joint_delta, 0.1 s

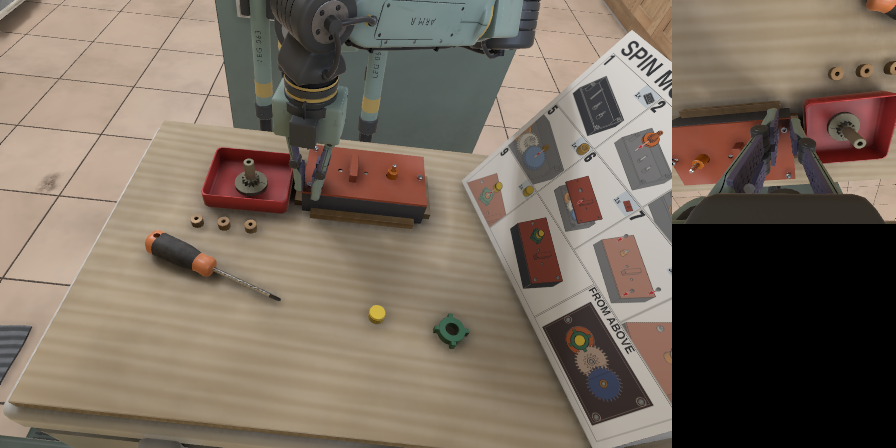R joints -73 106 68 119 65 101 131, 602 66 79, 0 0 -100, -4 -100 0, 14. Torso joints 562. Base. Camera 1032 135 516, -63 -3 -78, -14 99 7

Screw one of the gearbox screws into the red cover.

R471552527500468446227500
